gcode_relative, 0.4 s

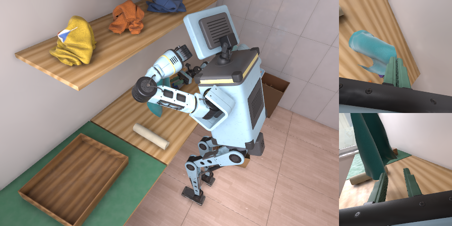R 425 -68 180, 37 93 -7, 93 -37 0, 33. L 418 112 383, 60 -14 -79, 56 -63 53, 2. Base. Camera -139 1115 1149, 31 -65 -69, -85 -51 10

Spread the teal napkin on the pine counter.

T2 G91 G1 X0.0 Y0.0 Z0.0 A0.0 B0.0 C0.0 S5.2
